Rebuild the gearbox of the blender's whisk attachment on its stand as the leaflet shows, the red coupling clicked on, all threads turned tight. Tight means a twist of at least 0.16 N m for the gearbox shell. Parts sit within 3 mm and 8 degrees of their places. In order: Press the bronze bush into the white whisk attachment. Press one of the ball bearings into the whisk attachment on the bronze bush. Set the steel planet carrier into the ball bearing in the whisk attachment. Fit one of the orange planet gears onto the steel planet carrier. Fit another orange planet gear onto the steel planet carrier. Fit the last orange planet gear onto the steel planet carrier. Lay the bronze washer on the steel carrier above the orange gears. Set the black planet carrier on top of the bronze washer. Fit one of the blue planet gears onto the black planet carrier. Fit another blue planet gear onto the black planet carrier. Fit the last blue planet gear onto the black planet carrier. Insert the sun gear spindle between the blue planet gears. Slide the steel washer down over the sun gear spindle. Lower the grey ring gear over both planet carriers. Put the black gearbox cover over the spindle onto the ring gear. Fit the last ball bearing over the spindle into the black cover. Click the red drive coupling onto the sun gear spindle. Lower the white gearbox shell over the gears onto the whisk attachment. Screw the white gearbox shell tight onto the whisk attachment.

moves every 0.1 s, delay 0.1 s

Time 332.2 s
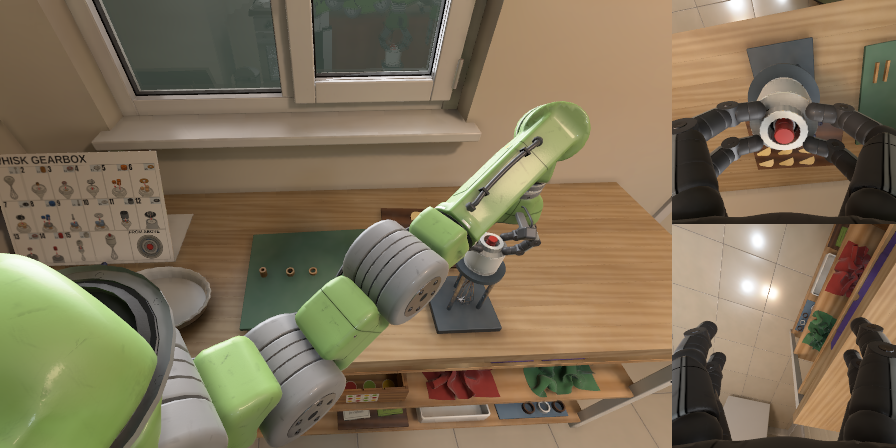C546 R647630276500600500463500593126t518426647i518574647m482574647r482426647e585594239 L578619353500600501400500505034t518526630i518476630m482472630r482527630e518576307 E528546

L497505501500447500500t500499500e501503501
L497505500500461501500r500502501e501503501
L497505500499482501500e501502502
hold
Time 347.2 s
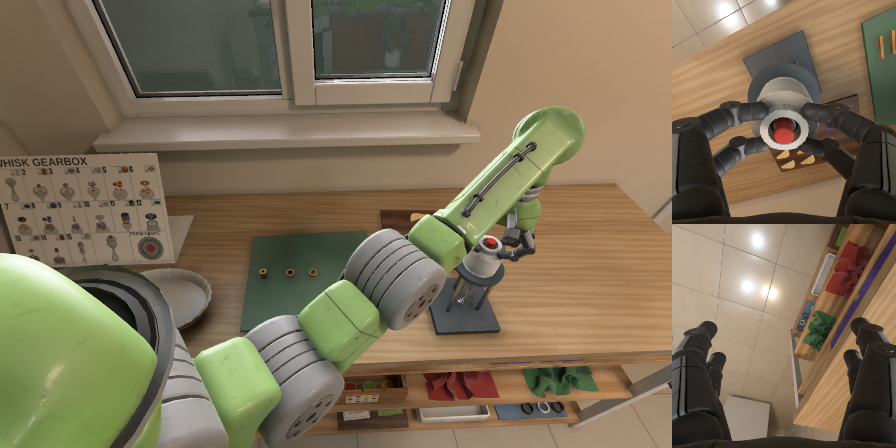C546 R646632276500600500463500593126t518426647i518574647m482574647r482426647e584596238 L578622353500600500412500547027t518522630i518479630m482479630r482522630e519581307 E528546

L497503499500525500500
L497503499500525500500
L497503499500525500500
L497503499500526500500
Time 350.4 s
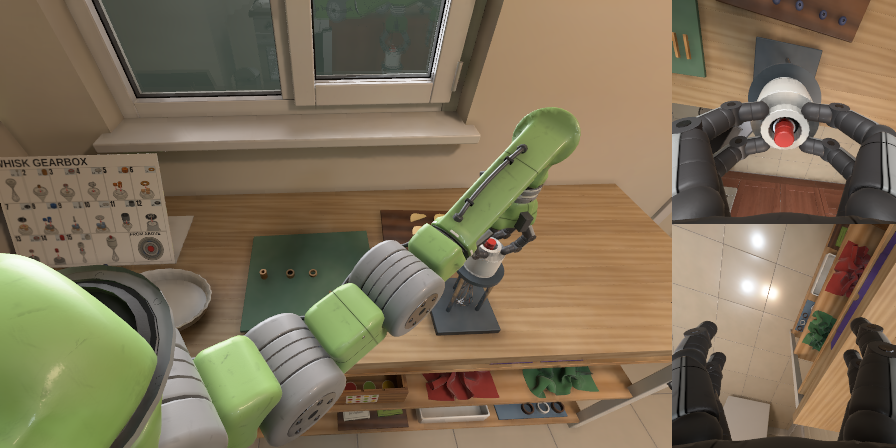C546 R646632276500600500463500593126t518426647i518574647m482574647r482426647e584596238 L577622353500600500599499516027t519522630i518479630m482480630r482523630e520588309 E528546

L497502499500506501500
L497502499500503500500
hold
hold
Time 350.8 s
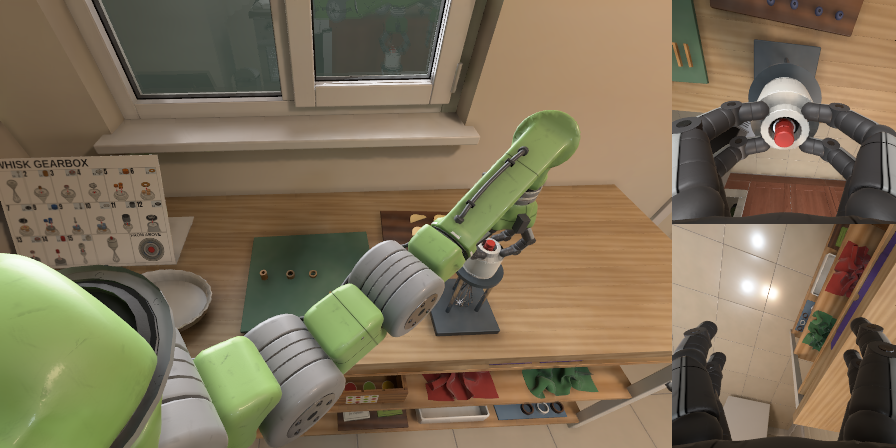C546 R646633276500600500463500593126t518426647i518574647m482574647r482426647e584597238 L577623353500600500599500511027t519522630i518479630m482480630r482523630e520587308 E528546

L497502499500505500500
L497502499500508500500
L497502499500509500500
L497502499500508500500
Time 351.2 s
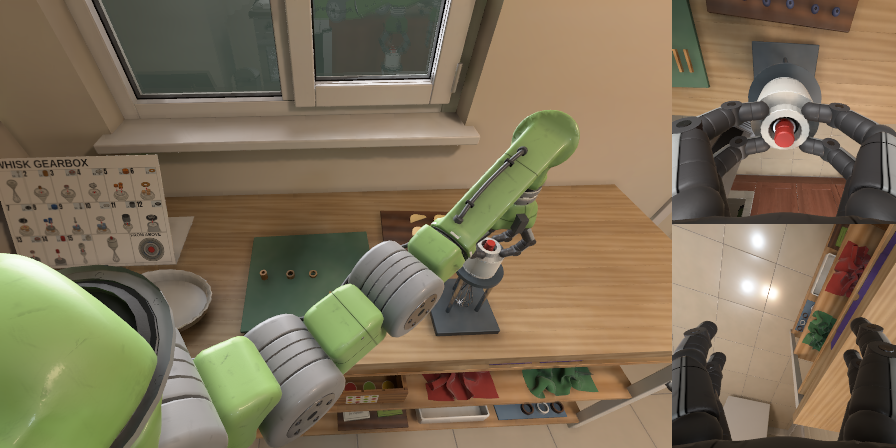C546 R646633276500600500463500593126t518426647i518574647m482574647r482426647e584597238 L577623353500600500600500503027t519522630i518479630m482480630r482523630e520588309 E528546

hold
hold
L497502499500505501500
L497502499500509501500
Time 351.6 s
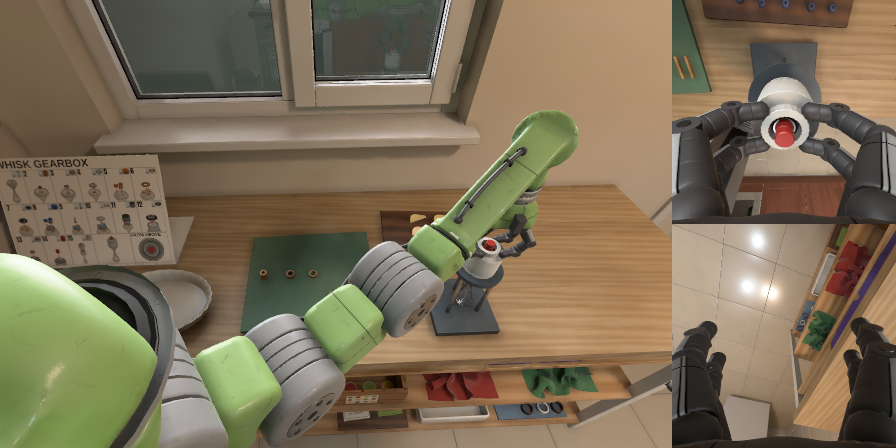C546 R646633276500600500463500593126t518426647i518574647m482574647r482426647e584597238 L577623353500600500600500497027t519522630i518479630m482480630r482523630e520588309 E528546

L497502499500510500500
L497502499500508500500
L497502499500505500500
hold
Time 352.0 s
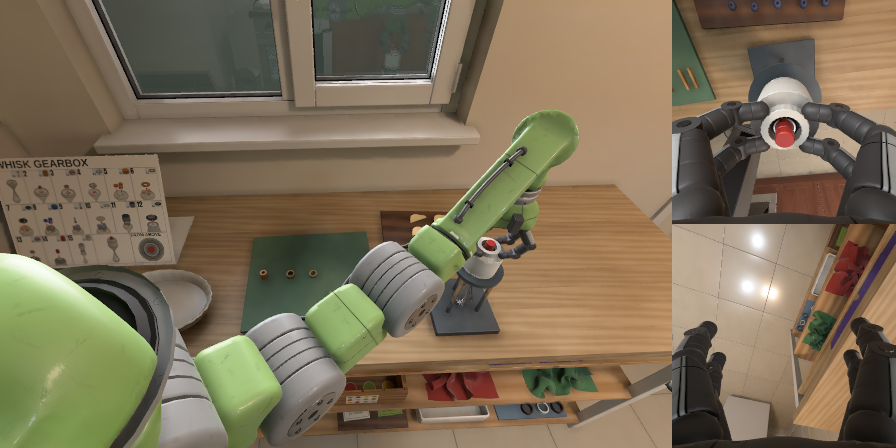C546 R646633276500600500463500593126t518426647i518574647m482574647r482426647e584597238 L577623353500600500599500487027t519522630i518479630m482480630r482523630e520588309 E528546

hold
L497502499500505500500m500511496r500488495
L497502499500508500500
L497502499500509500500
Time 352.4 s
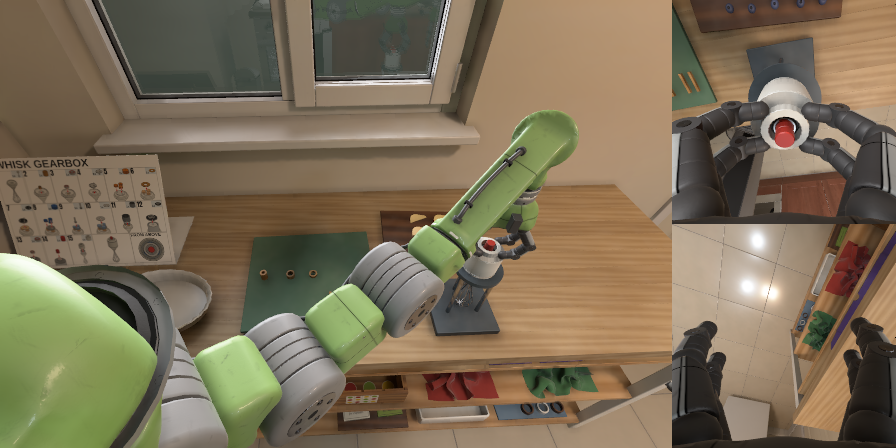C546 R646633276500600500463500593126t518426647i518574647m482574647r482426647e584597238 L577623353500600500599500483027t519522630i518479630m482480630r482523630e520589309 E528546

L497502499500508501500
L497502499500506500500
L497502499500503500500
hold
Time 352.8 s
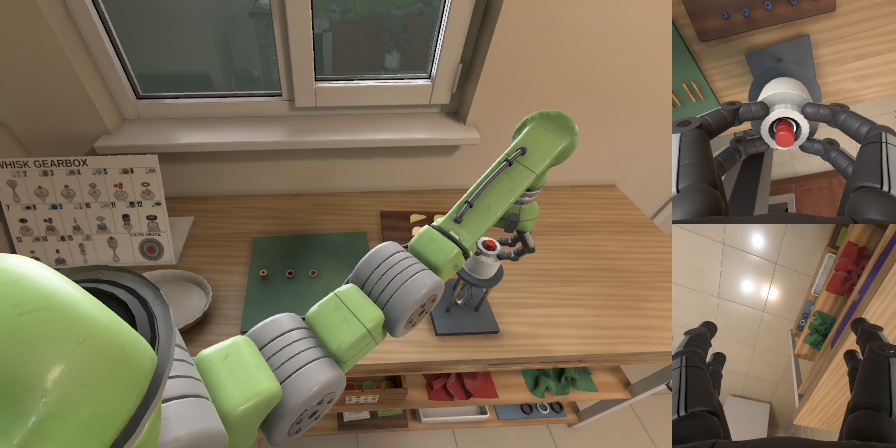C546 R646633276500600500463500593126t518426647i518574647m482574647r482426647e584597238 L577623353500600500597500475027t519522630i518479630m482480630r482523630e520588309 E528546

hold
L498499499500500500500
hold
hold
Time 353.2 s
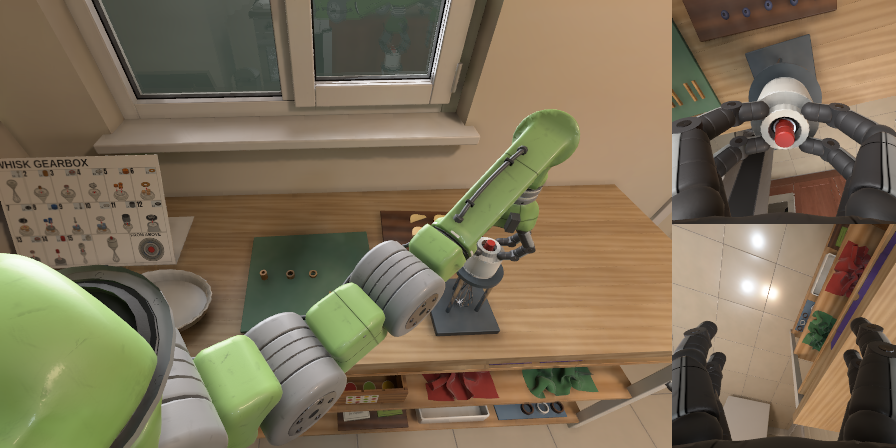C546 R646633276500600500463500593126t518426647i518574647m482574647r482426647e584597238 L577623353500600500597500475027t519522630i518479630m482480630r482523630e520588309 E528546

hold
Lt500496498i500507497m500507497r500493497
Lt500499500i500501500m500501500r500499500
Lt500501500i500499500m500499500r500501500
Lt500502500i500498500m500498500r500502500
Lt500503500i500497500m500497500r500502500
Lt500503500i500497500m500497500r500503500
Lt500503500i500496500m500497500r500504500
Li500498500
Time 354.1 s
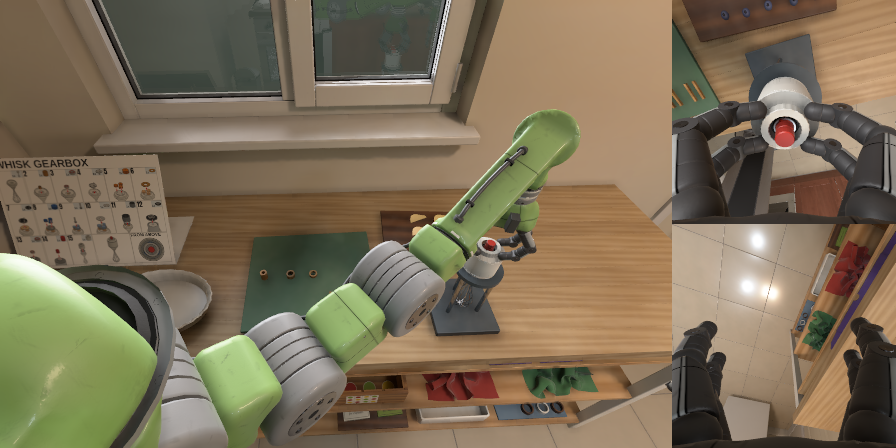C546 R646633276500600500463500593126t518426647i518574647m482574647r482426647e584597238 L577623353500600500597500475033t519526630i518476630m482477630r482525630e520588309 E528546

Lr500503500
hold
L498500499500495500500
L497501499500483500500
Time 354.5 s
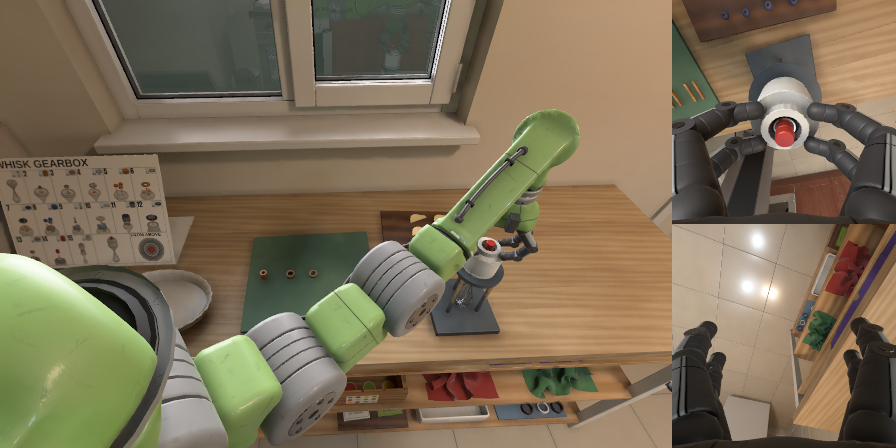C546 R646633276500600500463500593126t518426647i518574647m482574647r482426647e584597238 L578623353500600500597500478036t519527630i518475630m482475630r482528630e520588309 E528546

L497501499500470500500
L498500499500458500500r500500501
L498500499500450500500
L498500499500448500500
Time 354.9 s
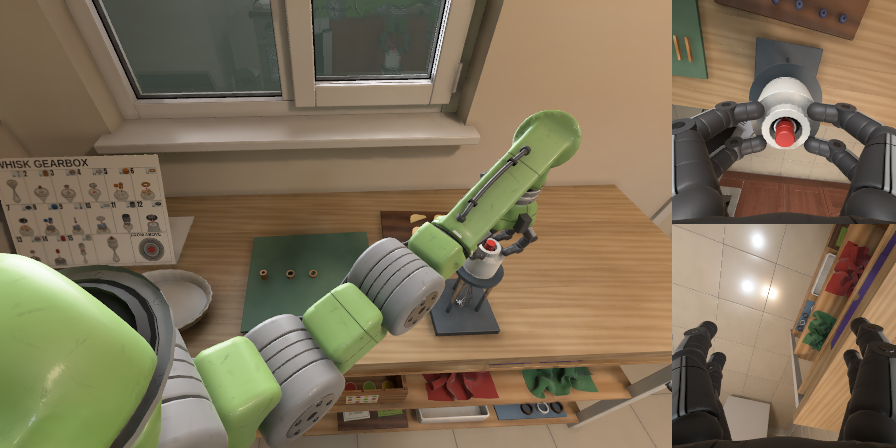C546 R646633276500600500463500593126t518426647i518574647m482574647r482426647e584597238 L577623353500600500593500536036t519527630i518475630m482475630r482528630e520585308 E528546

L498500499500448500500t500499500r500500501
L498500499500447500500
L498500500500447500500
L499500500500448500500
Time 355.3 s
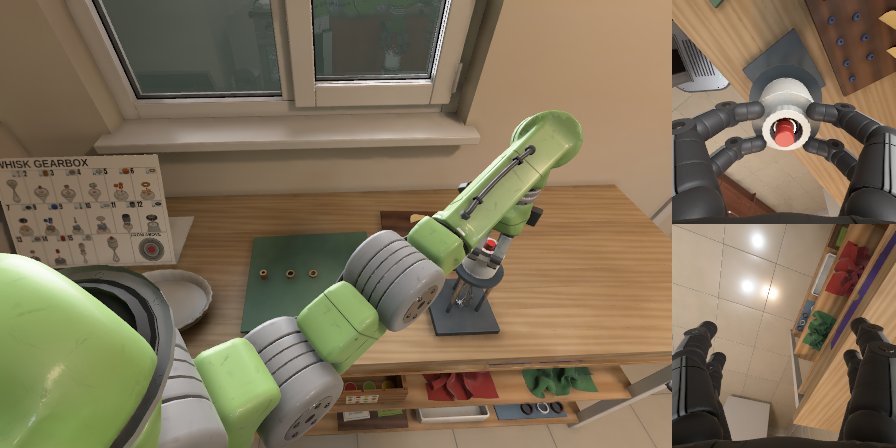C546 R646633276500600500463500593126t518426647i518574647m482574647r482426647e584597238 L577623353500600500539500592035t519526630i518475630m482475630r482527630e518580307 E528546

L499500500500448500500e500493500
L499500499500448500500e501500500
L498500499500448500500r500502501e501501501
L498500500500448500500e501500501
